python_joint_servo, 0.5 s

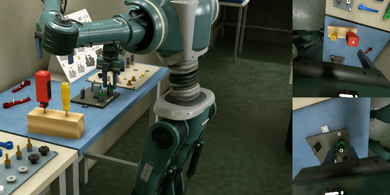R joints 85 21 -112 110 -104 69 -8, 350 -41 48, 0 0 -100, -98 -18 0, 35. L joints 122 84 -106 130 -77 100 -32, 311 330 274, 0 0 -100, 98 18 0, 110. Torso joints 485. Base. Camera -678 1374 734, 47 -79 -39, -85 -53 4
right.servo_j([1.476, 0.362, -1.961, 1.922, -1.815, 1.205, -0.132])
right.gripper.move(0.035)
left.servo_j([2.127, 1.460, -1.844, 2.277, -1.337, 1.743, -0.562])
left.gripper.move(0.110)
torso.move(0.485)
base.move(0.000, 0.000, 0.000)

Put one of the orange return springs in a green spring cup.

right.servo_j([1.535, 0.395, -1.919, 1.973, -1.751, 1.247, -0.164])
